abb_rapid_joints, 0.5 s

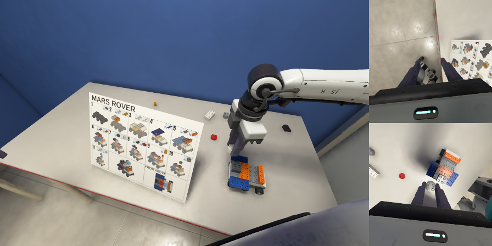R joints 93 63 -98 125 -92 84 -17, 371 -255 138, 1 0 -100, -98 21 -1, 30. L joints 114 71 -88 116 -71 108 -72, 360 329 308, 0 0 -100, 87 -50 0, 70. Torso joints 394. Base. Head -15 47. Camera 147 -21 563, 66 -18 -73, -26 -97 0
T_ROB_R: MoveAbsJ [93.5,63.1,-98.5,124.6,-92.3,84.2,-16.5], vmax, fine, tool0;
T_ROB_R: g_MoveTo 30.4;
T_ROB_L: MoveAbsJ [114.0,71.4,-88.2,116.5,-71.4,108.1,-71.7], vmax, fine, tool0;
T_ROB_L: g_MoveTo 69.8;
Set_torso [393.9];
Set_base [0.0,0.0,0.0];
Set_head [-15.0,47.0];

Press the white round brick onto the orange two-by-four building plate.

T_ROB_R: MoveAbsJ [89.8,75.3,-100.3,134.8,-97.2,82.9,-0.2], vmax, fine, tool0;
T_ROB_R: g_MoveTo 0.0;
T_ROB_L: MoveAbsJ [114.0,71.3,-88.2,116.4,-71.5,108.1,-71.7], vmax, fine, tool0;
Set_head [-14.9,47.0];
